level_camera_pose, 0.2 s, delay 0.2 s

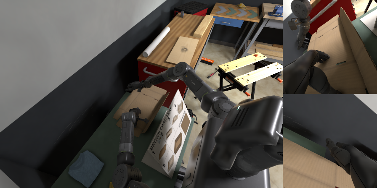R -88 895 779, -20 98 0, -81 -16 57, 0, tips 64 96 80, 23 80 105, 4 84 111, -13 79 106, -32 68 91. L -50 875 502, 0 100 3, -23 3 -97, 96, tips 15 12 122, 21 -105 124, 4 -108 125, -12 -106 122, -28 -105 102. Base. Camera 1689, -2 76 65, 100 2 0
R478724445480598500419484557000t500500500i500500500m500500500r500500500l500500500 L487719376500600503477503403096t500500500i500500500m500500500r500500500l500500500 B500500500

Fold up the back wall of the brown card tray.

R478727445480598500420484557000 L487722374500600501477501403089t501496501m501513503l501500500
